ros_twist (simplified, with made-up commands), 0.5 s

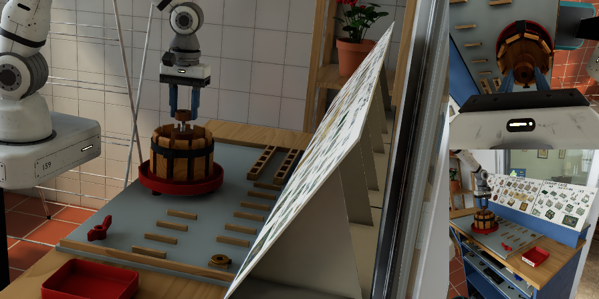R 448 128 203, 1 0 -100, -99 -15 -1, 41. Base. Camera 1110 -1098 604, -39 86 -33, 90 43 6

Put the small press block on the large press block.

twist: {linear: {x: 0.000, y: 0.000, z: -0.026}, angular: {x: 0.00, y: 0.00, z: 0.00}}
gripper: {position: 0.031}
cmd_vel: {linear: {x: 0.000, y: 0.000}, angular: {z: 0.000}}
